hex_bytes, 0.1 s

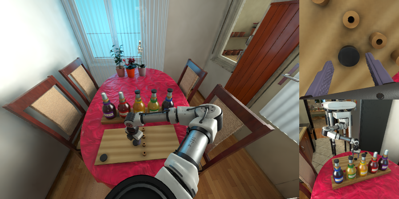R -98 654 345, 1 100 1, 81 0 -58, 58. Base. Head -11 40. Camera 1465, 0 64 77, 100 0 0

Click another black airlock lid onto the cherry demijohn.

7FB80280A800800800780800800800800800
